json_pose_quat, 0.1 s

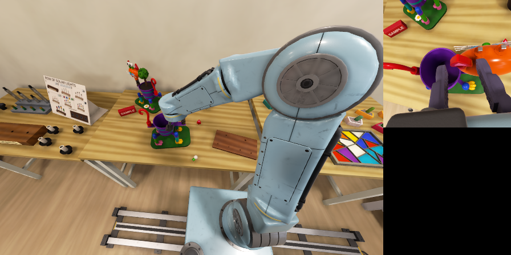R 461 334 293, 72 29 -63, 31 -95 -9, 36. Base. Camera 17 192 693, 63 6 -78, 10 -100 0
{"arm": {"position": [0.461, 0.334, 0.293], "rotation": [0.107, -0.895, -0.122, -0.416], "gripper": 0.036}, "base": [0.000, 0.000, 0.000]}

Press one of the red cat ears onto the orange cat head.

{"arm": {"position": [0.447, 0.328, 0.334], "rotation": [0.107, -0.895, -0.122, -0.415]}}
